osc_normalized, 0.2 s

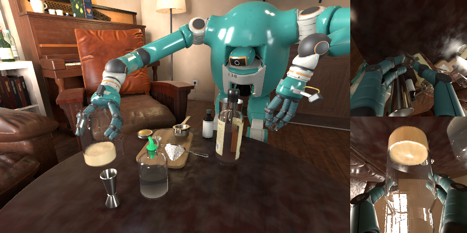R 759 -323 180, 73 20 -65, -26 97 0, 77, tips 0 -45 145, 12 51 147, -12 47 147. L 465 139 173, 5 -27 -96, 74 -64 22, 14, tips 0 16 145, 12 -18 147, -12 -12 145. Camera 1090 85 402, -85 -40 -35, -42 91 -1

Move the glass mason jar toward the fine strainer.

[-0.210, 0.091, 0.138, -0.007, 0.011, 0.074, 0.02, 0.000, 0.000, 0.000, 0.000, 0.000, 0.000, 0.000, 0.000, 0.000, 0.148, 0.012, 0.142, -0.141, 0.062, 0.337, 0.99, 0.000, 0.005, 0.006, 0.000, -0.009, 0.005, 0.000, 0.000, 0.000]
